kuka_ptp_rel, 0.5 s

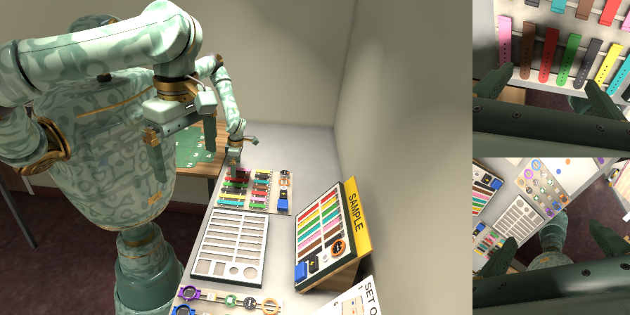R joints 142 22 -117 73 -89 122 -173, 463 -158 583, 3 0 -100, -10 -99 0, 110. L joints 76 104 -125 128 72 -58 73, 159 451 92, -1 0 -100, 39 -92 0, 110. Torso joints 472. Base. Camera 790 -491 885, -46 70 -55, 83 55 -1

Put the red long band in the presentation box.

R: PTP_REL {A1 -0.12, A2 0.12, A3 0.05, A4 0.21, A5 0.00, A6 -0.19, A7 0.20}
L: PTP_REL {A1 -6.94, A2 -6.20, A3 -0.64, A4 -6.64, A5 -7.08, A6 10.70, A7 2.19}
L: GRIP(70.0)
SET_torso({t1 1.1})
